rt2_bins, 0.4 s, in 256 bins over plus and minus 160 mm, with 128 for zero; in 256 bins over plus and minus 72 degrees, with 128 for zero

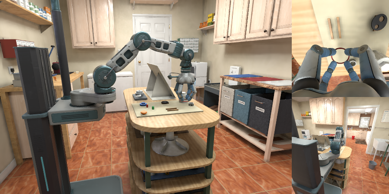R 667 -53 78, 0 0 -100, 80 60 0, 41, tips 0 -30 156, 30 0 156, 0 30 156, -30 0 156. Base. Camera 216 -1033 356, 20 95 -25, 98 -21 -2

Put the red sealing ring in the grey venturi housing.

0 82 155 155 128 128 129 214 128 128 128 128 128 128 128 128 128 128 128 128 128 128 128
